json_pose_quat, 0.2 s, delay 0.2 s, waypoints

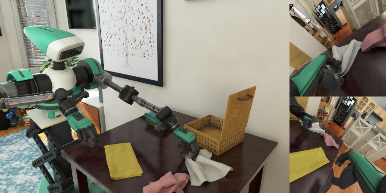R 542 -144 886, 9 8 -99, 100 0 9, 40, tips 15 19 124, 23 74 125, 6 74 125, -10 40 66, -22 39 59. L 811 189 760, 16 2 -99, -97 -16 -16, 23, tips 15 -27 124, 24 -67 125, 6 -64 125, -10 -41 65, -22 -40 59. Camera 1264 -603 1352, -63 71 -32, 75 66 -3
{"right": {"position": [0.542, -0.144, 0.886], "rotation": [0.003, 0.703, 0.709, 0.063], "gripper": 0.040, "thumb": [0.015, 0.019, 0.124], "index": [0.023, 0.074, 0.125], "middle": [0.006, 0.074, 0.125], "ring": [-0.010, 0.040, 0.066], "little": [-0.022, 0.039, 0.059]}, "left": {"position": [0.811, 0.189, 0.760], "rotation": [0.061, -0.759, 0.646, -0.054], "gripper": 0.023, "thumb": [0.015, -0.027, 0.124], "index": [0.024, -0.067, 0.125], "middle": [0.006, -0.064, 0.125], "ring": [-0.010, -0.041, 0.065], "little": [-0.022, -0.040, 0.059]}}

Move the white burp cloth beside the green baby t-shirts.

{"right": {"position": [0.543, -0.143, 0.886], "rotation": [0.004, 0.699, 0.713, 0.062], "index": [0.023, 0.075, 0.125], "little": [-0.021, 0.039, 0.059]}, "left": {"rotation": [0.066, -0.756, 0.649, -0.059], "gripper": 0.011, "thumb": [0.015, -0.034, 0.124], "index": [0.024, -0.061, 0.125], "middle": [0.006, -0.056, 0.125], "ring": [-0.010, -0.041, 0.066], "little": [-0.021, -0.040, 0.058]}}
